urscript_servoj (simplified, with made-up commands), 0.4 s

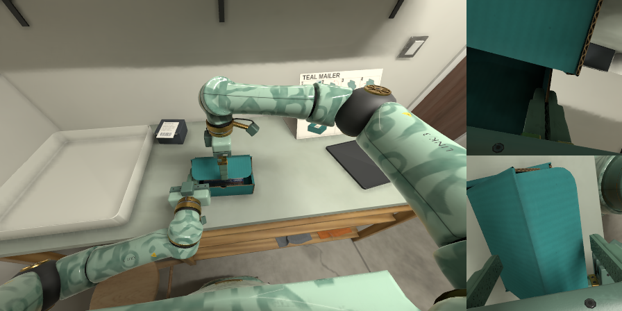R joints 93 13 -90 90 126 -110 24, 445 -8 166, -6 -1 -100, -100 2 6, 108. L joints 30 31 -76 122 -20 -95 113, 449 93 115, 99 -2 -14, 2 100 -4, 2. Torso joints 374. Base. Head -6 49. Camera 132 -7 548, 66 -7 -75, -10 -99 0
right: servoj([1.6145, 0.2194, -1.5720, 1.5651, 2.1965, -1.9225, 0.4145])
right: rq_move(4)
left: servoj([0.5251, 0.5449, -1.3343, 2.1235, -0.3541, -1.6664, 1.9805])
left: rq_move(250)
set_torso([0.374])
set_base([0.000, 0.000, 0.0000])
set_head([-0.1014, 0.8487])

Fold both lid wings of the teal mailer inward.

right: servoj([1.5735, 0.2097, -1.5791, 1.5659, 2.1367, -1.8881, 0.4143])
left: servoj([0.5249, 0.5465, -1.3353, 2.1223, -0.3596, -1.6631, 1.9868])
left: rq_move(255)
set_base([0.000, 0.000, -0.0001])
